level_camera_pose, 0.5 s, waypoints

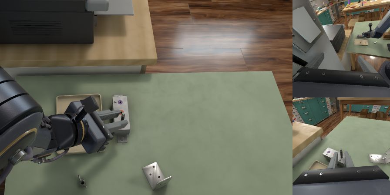R 31 699 356, 70 52 48, 58 -2 -81, 22. L -496 422 362, 72 51 47, 38 29 -88, 110. Camera 765, 12 85 51, 99 -14 0
R508675339570552548558498419022 L376606340572551547538529412110

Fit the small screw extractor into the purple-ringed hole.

R500669334570554546545516412022 L376606341572551548538529412110
